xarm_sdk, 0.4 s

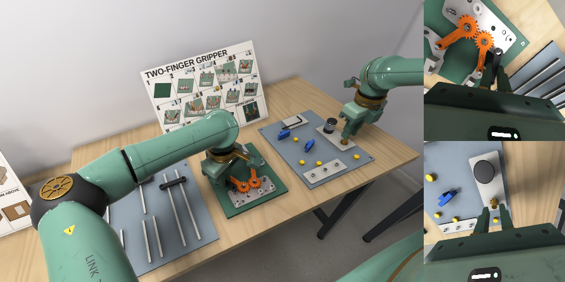R 441 -371 59, 1 0 -100, -1 -100 0, 23. L 465 65 51, 1 0 -100, -42 91 0, 13. Base. Camera 161 178 556, 67 -20 -72, -39 -92 -10
right.set_servo_cartesian([441.1, -370.5, 59.1, -179.9, -0.3, -0.7])
right.set_gripper_position(174)
left.set_servo_cartesian([465.1, 65.2, 51.2, 180.0, 0.4, -155.0])
left.set_gripper_position(98)
base.move(0.0, 0.0, 0.0)

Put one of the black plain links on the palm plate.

left.set_servo_cartesian([465.1, 64.3, 44.7, 179.5, 0.2, -155.5])
left.set_gripper_position(0)
base.move(0.0, 0.2, 0.0)
